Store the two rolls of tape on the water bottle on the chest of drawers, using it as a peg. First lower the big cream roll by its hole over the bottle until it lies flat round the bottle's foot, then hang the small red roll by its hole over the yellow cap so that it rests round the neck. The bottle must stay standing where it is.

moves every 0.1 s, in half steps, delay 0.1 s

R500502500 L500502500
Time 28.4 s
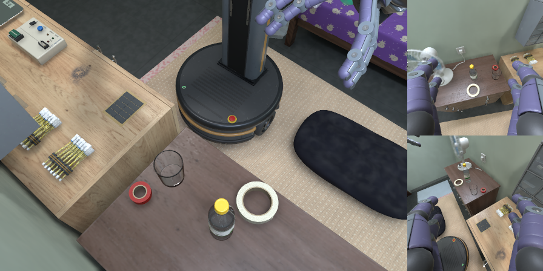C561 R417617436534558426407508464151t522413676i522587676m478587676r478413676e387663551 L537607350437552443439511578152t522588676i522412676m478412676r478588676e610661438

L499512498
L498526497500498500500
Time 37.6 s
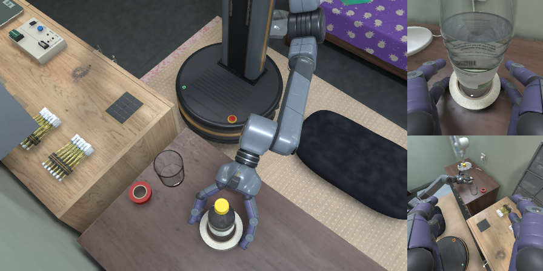C561 R417617436534558426407508464151t522413676i522587676m478587676r478413676e387663551 L500720303463550422410500543125t522572676i522428676m478434678r478566678e571695450

L502502503m500494498r500506498
Lm500495499
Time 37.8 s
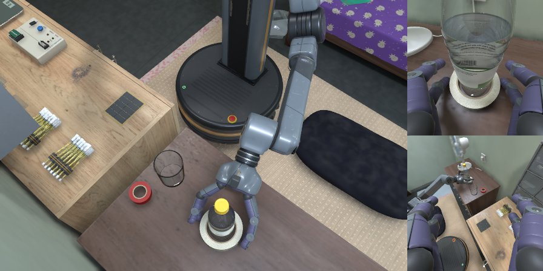C561 R417617436534558426407508464151t522413676i522587676m478587676r478413676e387663551 L501720303463550422410500543125t522572676i522428676m478430677r478569677e571695450

Lm500497499r500503499
hold
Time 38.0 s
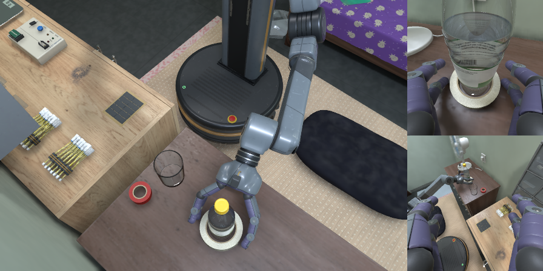C561 R417617436534558426407508464151t522413676i522587676m478587676r478413676e387663551 L501720303463550422410500543125t522573676i522428676m478427676r478572676e571695450

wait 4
L500504500
hold
hold
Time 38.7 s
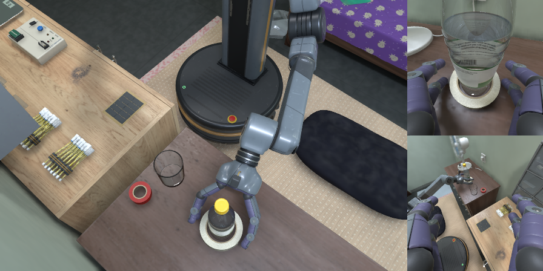C561 R417617436534558426407508464151t522413676i522587676m478587676r478413676e387663551 L501721303463550422410500543126t522573676i522428676m478427676r478572676e571695450

hold
L505490511502500499500
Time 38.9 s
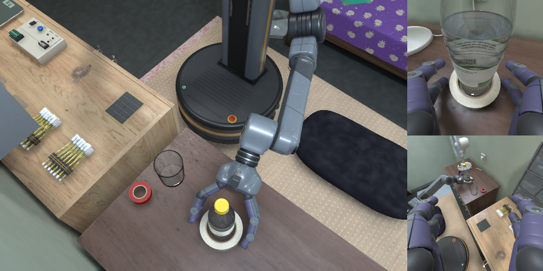C561 R417617436534558426407508464151t522413676i522587676m478587676r478413676e387663551 L501721303463550422410500543126t522573676i522428676m478427676r478572676e571695450

L510476524502502499500
L519458538502504499500e524504523
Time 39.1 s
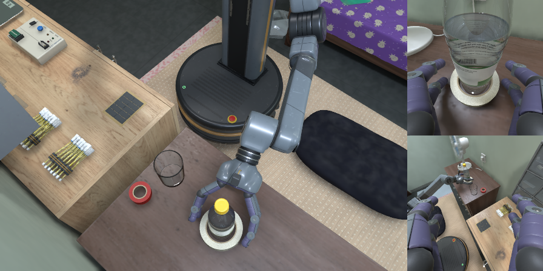C561 R417617436534558426407508464151t522413676i522587676m478587676r478413676e387663551 L502718305463551422410500544126t522573676i522428676m478427676r478572676e573696452

L523444549503504498500
L527436554505504497500
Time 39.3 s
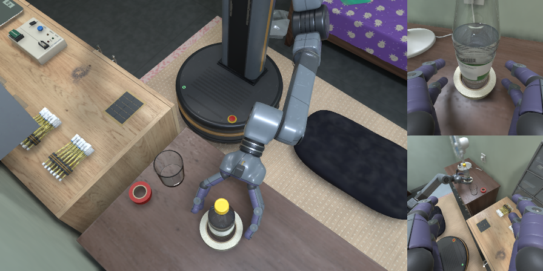C561 R418617436534558426407508464151t522413676i522587676m478587676r478413676e387662551 L504712311462552424411500545126t522573676i522428676m478427676r478572676e577696455

L528434556504504495500
L526434557504506495500e540492520
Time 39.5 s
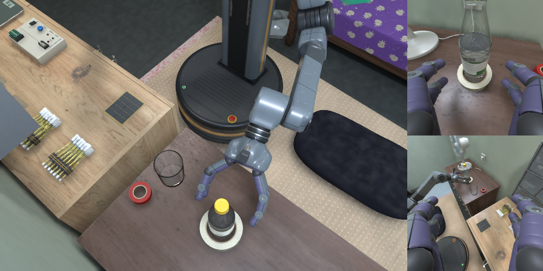C561 R417617436534558426407508464151t522413676i522587676m478587676r478413676e387662551 L507705317462554425411501546126t522573676i522428676m478427676r478572676e582695458

L520434558507508496500e535492514
L497438559510512494500e527486495
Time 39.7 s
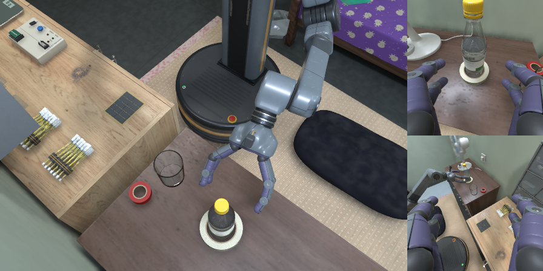C561 R418617436534558426407508464151t522413676i522587676m478587676r478413676e387663551 L510697324461556427413502549126t522573676i522428676m478427676r478572676e585695460

L469444557513516490500e518480472
L438466544515520486500e498476447
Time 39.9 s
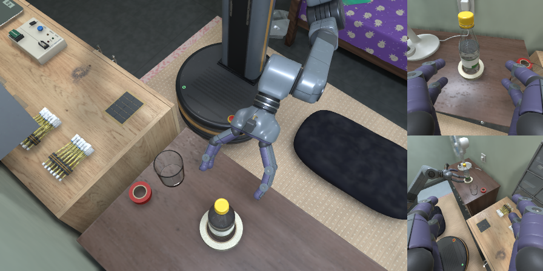C561 R418617436534558426407508464151t522413676i522587676m478587676r478413676e387662551 L507691330458560432416503554126t522573676i522428676m478427676r478572676e588693458

L414486528518522484500e478474427
L400498517518522484500e461472418
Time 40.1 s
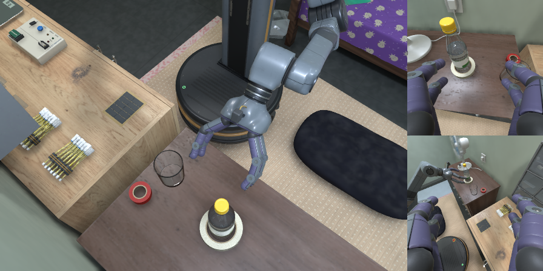C561 R418617436534558426407508464151t522413676i522587676m478587676r478413676e387662551 L498690334457567439420504560126t522573676i522428676m478427676r478572676e585690450

L399504511517522485500e449474421
L399508511518524487500e436474427
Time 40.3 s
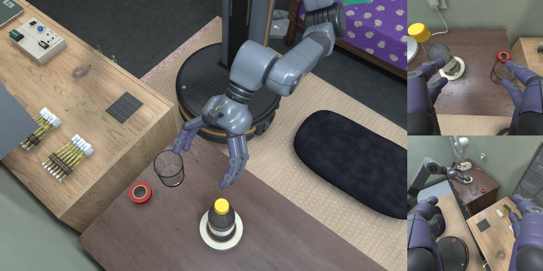C561 R417617436534558426407508464151t522413676i522587676m478587676r478413676e387663551 L486690335457573447426505567126t522573676i522428676m478427676r478572676e580688442

L399510511518524487500e427474432
L400518506517522485500e421474441
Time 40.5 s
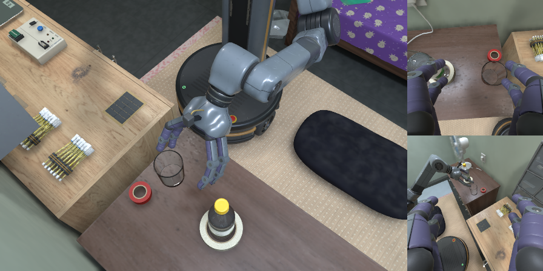C561 R418617436534558426407508464151t522413676i522587676m478587676r478413676e387662551 L475691337457579456432504574126t522573676i522428676m478427676r478572676e572685435

L403530499515520486500e415474451
L408544489513518490500e417476462
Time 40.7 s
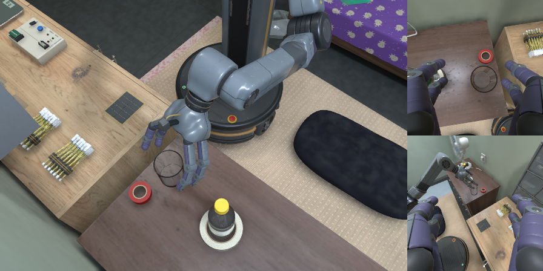C561 R418617436534558426407508464151t522413676i522587676m478587676r478413676e387662551 L465694337458583464438503579126t522573676i522428676m478427676r478572676e563682429

L417556481511516491500e420478470
L432562474510512494500e427478477
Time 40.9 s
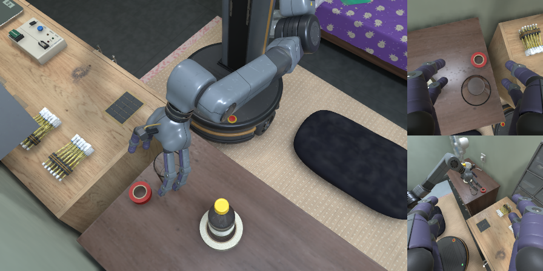C561 R417617436534558426407508464151t522413676i522587676m478587676r478413676e387663551 L455700335460587471444502583126t522573676i522428676m478427676r478572676e554679425

L445562473507508496500
L463552478503506498500e466478483
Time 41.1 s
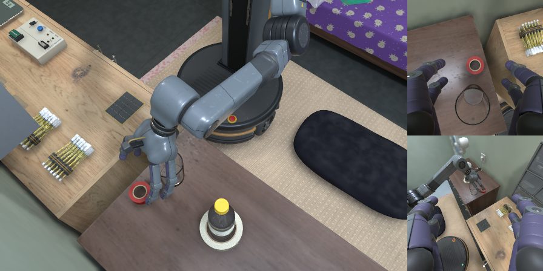C561 R417617436534558426407508464151t522413676i522587676m478587676r478413676e387662551 L449707332461589475447500585126t522573676i522428676m478427676r478572676e546676423

L477536486502504499500e488480484
L492518491e498488489
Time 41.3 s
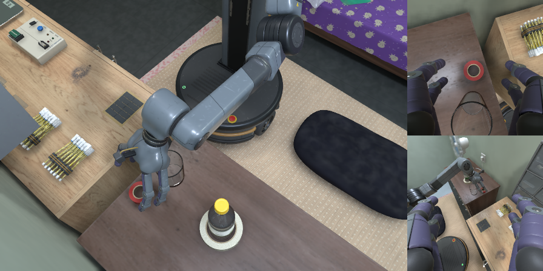C561 R417617436534558426407508464151t522413676i522587676m478587676r478413676e387662551 L446711331461589477448500586126t522573676i522428676m478427676r478572676e544674421

L498510497
hold
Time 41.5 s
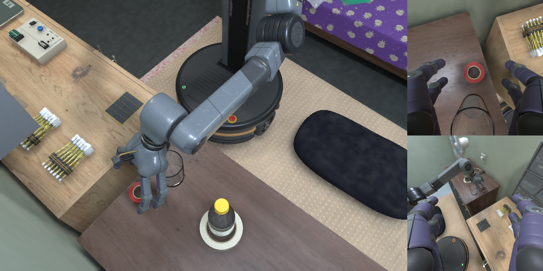C561 R417617436534558426407508464151t522413676i522587676m478587676r478413676e387663551 L446712330461589477448500586126t522573676i522428676m478427676r478572676e544673421

hold
hold
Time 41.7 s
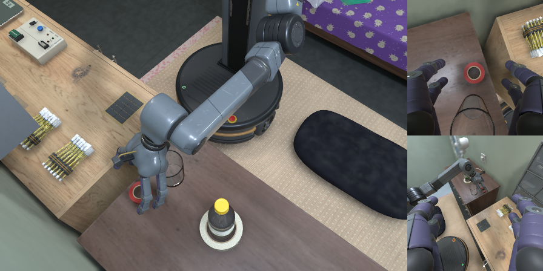C561 R417617436534558426407508464151t522413676i522587676m478587676r478413676e387663551 L445712330461589476448500586126t522573676i522428676m478427676r478572676e544674421

hold
L498510497t500490500i500508500m500509500r500491500
L494520494t500487500i500512500m500512500r500488500
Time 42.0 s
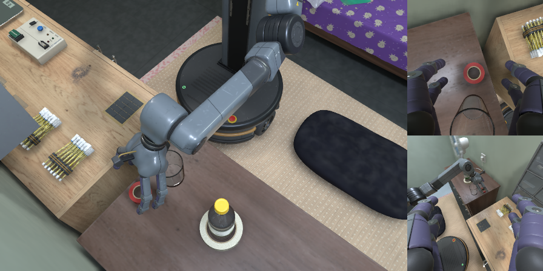C561 R417617436534558426407508464151t522413676i522587676m478587676r478413676e387663551 L445712330461589476448500586125t522572676i522428676m478428676r478572676e544674421

L490528495t500489500i500512500m500512500r500488500
L488532491t500495500i500512500m500512500r500488500
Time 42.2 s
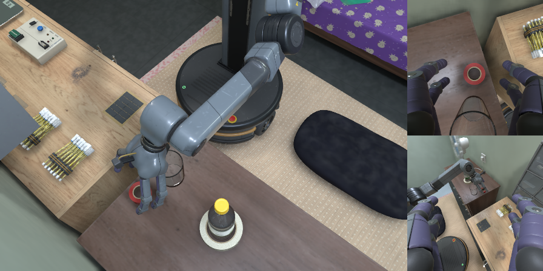C561 R418617436534558426407508464151t522413676i522587676m478587676r478413676e387663551 L445715330461589477448500586106t522562676i522437676m478436676r478563676e543673421

L488532491t500497500i500512500m500512500r500488500
L490530492t500496500i500512500m500512500r500488500
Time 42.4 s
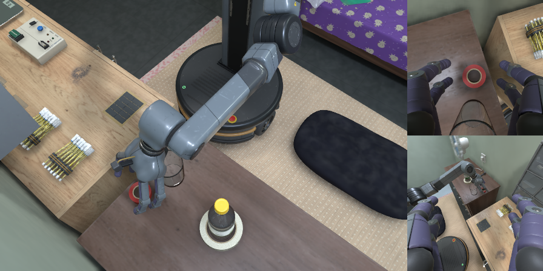C561 R417617436534558426407508464151t522413676i522587676m478587676r478413676e387663551 L443718329461589477448500586097t522559676i522443676m478443676r478556676e541673421

L492524495t500493500i500512500m500512500r500488500
L495516496t500492500i500512500m500512500r500488500
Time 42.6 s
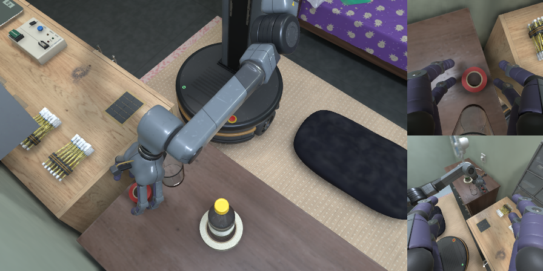C561 R417617436534558426407508464151t522413676i522587676m478587676r478413676e387663551 L442721328461589477448500586087t522557676i522451676m478450676r478549676e540673421

L498510497t500491500i500512500m500512500r500488500
L499506498t500489500i500505500m500505500r500495500
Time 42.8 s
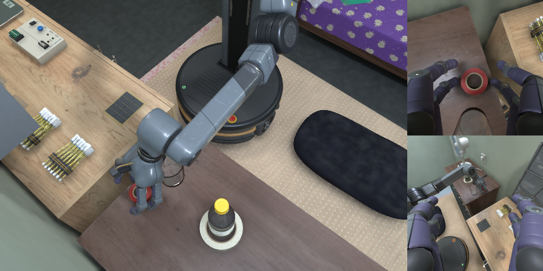C561 R417617436534558426407508464151t522413676i522587676m478587676r478413676e387662551 L442722327461589477448500586074t522551676i522458676m478458676r478542676e539673421

Lt500488500i500505500m500505500r500496500
Lt500497500i500501500m500501500r500499500
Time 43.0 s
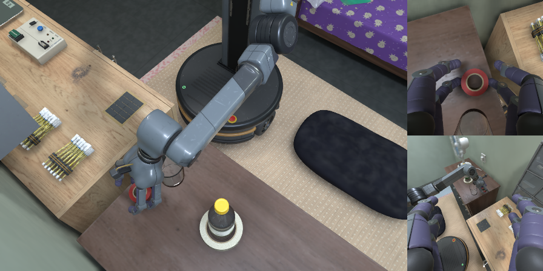C561 R417617436534558426407508464151t522413676i522587676m478587676r478413676e387662551 L441723327461589476448500586063t522544676i522462676m478460676r478539676e539673421

Lt500495498i500513497m500514497r500486497
Lt500485496i500529491m500530491r500469491
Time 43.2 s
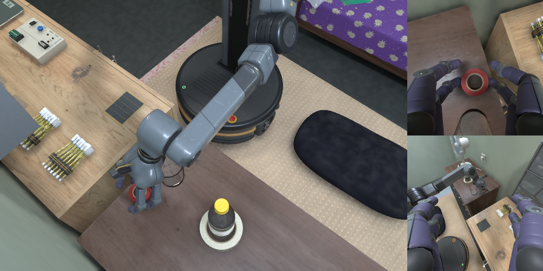C561 R417617436534558426407508464151t522413676i522587676m478587676r478413676e387663551 L441723327461589476448500586059t522541676i522463676m478461676r478539676e539673421

Lt500472491i500543482m500546482r500454482
L500498500t500477493i500533485m500546482r500454482
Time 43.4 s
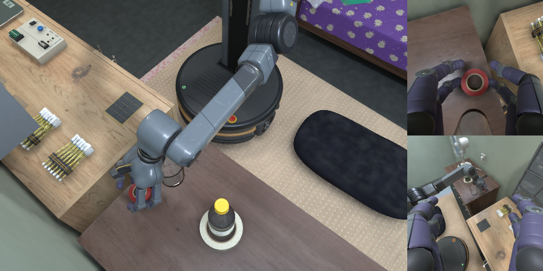C561 R417617436534558426407508464151t522413676i522587676m478587676r478413676e387663551 L441723327461589476448500586030t522531673i522482671m478462675r478537675e539673421

L502486499t500510504i500475508m500503501r500499501
L502466499r500499501
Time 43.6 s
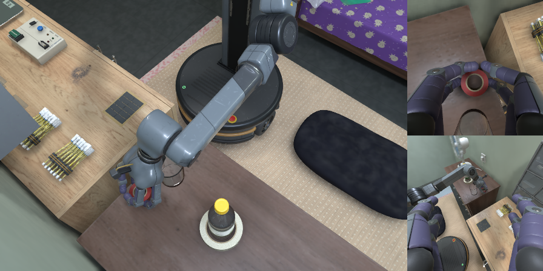C561 R417617436534558426407508464151t522413676i522587676m478587676r478413676e387663551 L441722327461589476448500586000t522517669i522502662m478462675r478536675e540672421

L503442498i500467511e500488493
L506420499m500505500r500496500e500484488
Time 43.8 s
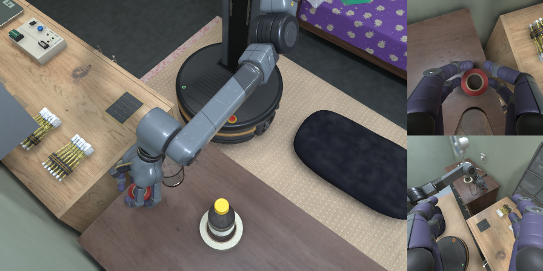C561 R417617436534558426407508464151t522413676i522587676m478587676r478413676e387662551 L442717327461589476448500585042t522533675i522472675m478461677r478539677e540671420

L508408497500498500500m500506499e501478483
L511402495m500507499r500495499e501472478
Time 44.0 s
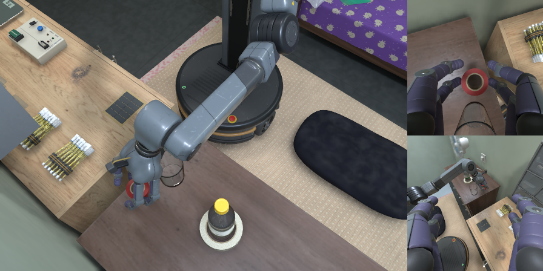C561 R417617436534558426407508464151t522413676i522587676m478587676r478413676e387663551 L443708327461589476448500585051t522535676i522465676m478461677r478539677e540669418

L516400492r500494498e500466477
L522402491502498499500m500507498r500493498e501464476
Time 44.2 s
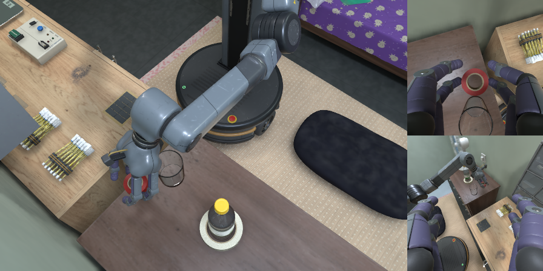C561 R417617436534558426407508464151t522413676i522587676m478587676r478413676e387662551 L444697326461589476447500585051t522535676i522465676m478462677r478539677e541666416

L528404488m500508498e502462477
L534406483r500492499e505460478
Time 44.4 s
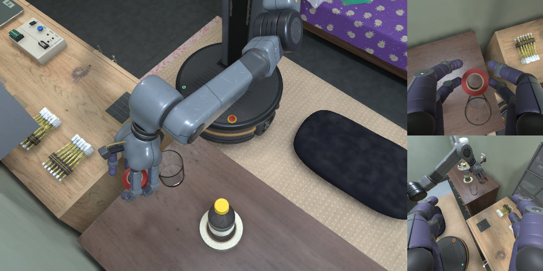C561 R417617436534558426407508464151t522413676i522587676m478587676r478413676e387663551 L447686325461589476447500585051t522535676i522465676m478462676r478539676e541662414

L546414479500498500500m500508498e512462478
L557424474m500509498r500491499e518464479
